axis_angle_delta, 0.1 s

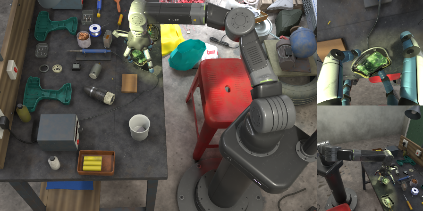R 49 -593 51, 0 0 -100, -98 19 0, 65, tips 0 -40 146, 94 0 143, 0 41 146, -94 0 143. Camera 763 106 1293, -41 -32 -85, -68 73 5

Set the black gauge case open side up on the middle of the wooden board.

position: 4.9 2.1 0.1; rotation: 0.91 -0.42 0.01 0.1; gripper: 5.1; thumb: 0.0 1.2 -0.3; index: -0.4 0.0 0.2; middle: 0.0 -1.7 -0.5; ring: 0.3 0.0 0.2
